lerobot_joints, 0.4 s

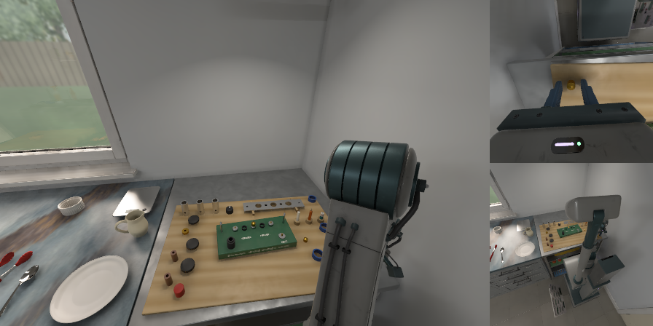R joints 16 20 -36 126 18 39 -67, 319 -289 926, 0 -1 -100, -3 100 -1, 36. Torso joints 500. Base. Camera 13 137 1539, 87 -13 -48, -14 -99 0
{"j1.pos": 16.4, "j2.pos": 19.7, "j3.pos": -36.1, "j4.pos": 126.1, "j5.pos": 18.0, "j6.pos": 38.8, "j7.pos": -66.8, "grip.pos": 33, "t1.pos": 500.3, "forward.pos": 0.0, "left.pos": 0.0, "turn_left.pos": 0.0}

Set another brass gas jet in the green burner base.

{"j1.pos": 16.4, "j2.pos": 19.7, "j3.pos": -36.1, "j4.pos": 126.1, "j5.pos": 18.0, "j6.pos": 38.8, "j7.pos": -66.8, "grip.pos": 8, "t1.pos": 500.3, "forward.pos": 0.0, "left.pos": 0.0, "turn_left.pos": 0.0}
